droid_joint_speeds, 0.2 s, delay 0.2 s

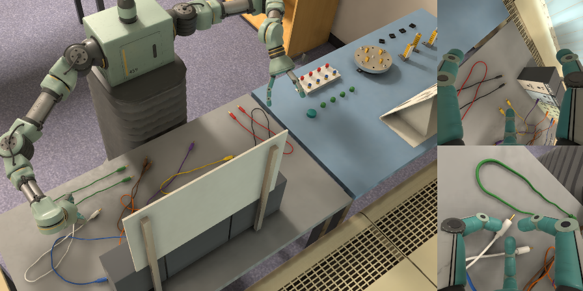R joints 57 62 -61 70 156 -144 -23, 376 -460 877, -48 32 -82, 13 95 29, 27, tips 0 -22 132, 18 11 132, -18 11 133. L joints 83 82 -70 127 87 -75 -115, 509 380 1099, 73 -9 -67, 67 -7 74, 142, tips 0 82 147, 71 -41 147, -71 -41 147. Torso joints 380. Base. Camera 1300 -538 2317, -49 37 -79, 57 82 3

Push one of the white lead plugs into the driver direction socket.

[-0.03, -0.07, -0.07, -0.06, -0.17, 0.09, -0.25, 0.81, 0.000, 0.000, 0.000, 0.000, 0.000, 0.000, 0.000, 0.000, 0.000, -0.01, 0.00, 0.00, 0.00, -0.02, 0.01, 0.00, 0.00, 0.000, 0.000, 0.000, 0.000, 0.000, 0.000, 0.000, 0.000, 0.000, 0.004, 0.000, 0.000, 0.00]
